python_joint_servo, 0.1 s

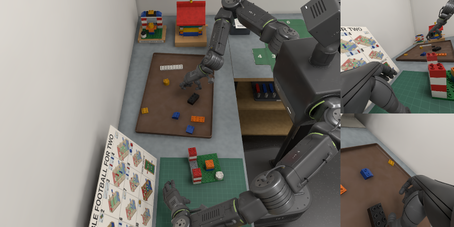R joints 103 69 -126 133 37 -66 93, 442 -262 86, 0 1 -100, 98 -21 0, 28, tips 13 11 91, 13 67 91, 5 36 62, -9 34 55, -18 33 50. L joints 88 36 -138 47 -163 -69 -85, 577 228 66, -28 -51 -81, -56 78 -30, 81, tips 13 10 103, 18 -89 104, 3 -90 105, -11 -90 102, -24 -88 86. Torso joints 679. Base. Camera 626 634 1093, -5 -61 -79, -99 14 -5
right.servo_j([1.805, 1.208, -2.204, 2.329, 0.638, -1.152, 1.625])
right.gripper.move(0.028)
right.move_thumb(0.013, 0.011, 0.091)
right.move_index(0.013, 0.067, 0.091)
right.move_middle(0.005, 0.036, 0.062)
right.move_ring(-0.009, 0.034, 0.055)
right.move_little(-0.018, 0.033, 0.050)
left.servo_j([1.541, 0.624, -2.412, 0.820, -2.843, -1.204, -1.478])
left.gripper.move(0.081)
left.move_thumb(0.013, 0.010, 0.103)
left.move_index(0.018, -0.089, 0.104)
left.move_middle(0.003, -0.090, 0.105)
left.move_ring(-0.011, -0.090, 0.102)
left.move_little(-0.024, -0.088, 0.086)
torso.move(0.679)
base.move(0.000, 0.000, 0.000)

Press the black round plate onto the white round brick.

right.servo_j([1.728, 1.402, -2.170, 2.287, 0.594, -1.064, 1.481])
right.move_middle(0.005, 0.037, 0.062)
right.move_ring(-0.009, 0.034, 0.056)
right.move_little(-0.017, 0.033, 0.050)
left.servo_j([1.548, 0.626, -2.414, 0.826, -2.845, -1.203, -1.475])
torso.move(0.677)
